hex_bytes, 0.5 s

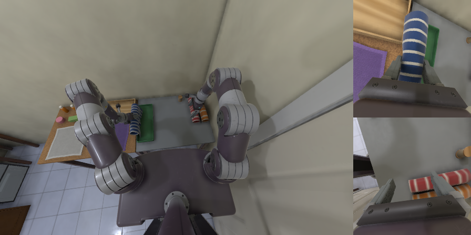R 109 750 482, -31 95 -4, -8 1 100, 94. L -334 809 454, 17 85 50, 96 -26 12, 54. Base. Camera 914, 0 87 49, 100 0 0

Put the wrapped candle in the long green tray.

7FA8017FF8008008000006F09CB9FC80080080087D800800800
